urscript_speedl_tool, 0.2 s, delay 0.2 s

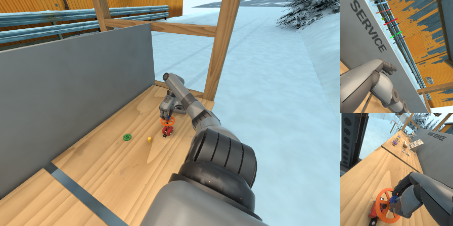R -13 558 614, 0 100 0, -64 0 -77, 18, tips 17 25 123, 25 59 124, 6 61 124, -14 43 56. L -577 78 -137, 18 -10 98, 93 -30 -20, 96, tips 17 13 122, 29 -106 123, 6 -107 125, -18 -107 121. Base. Head -62 41. Camera 706, 0 65 76, 100 0 0

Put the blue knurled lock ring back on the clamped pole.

speedl(in_tool([-0.008, 0.004, 0.000, 0.02, 0.02, 2.05]), a=5) # right
rq_move(246) # right
set_thumb([-0.002, -0.016, 0.005]) # right
set_index([0.000, 0.005, 0.000]) # right
set_middle([0.000, 0.010, 0.000]) # right
set_ring([0.000, 0.000, 0.000]) # right
speedl(in_tool([0.000, 0.000, 0.000, 0.00, 0.00, 0.00]), a=5) # left
rq_move(0) # left
set_thumb([0.000, 0.000, 0.000]) # left
set_index([0.000, 0.000, 0.000]) # left
set_middle([0.000, 0.000, 0.000]) # left
set_ring([0.000, 0.000, 0.000]) # left
set_base([0.000, 0.000, 0.00])
set_head([0.00, 0.00])
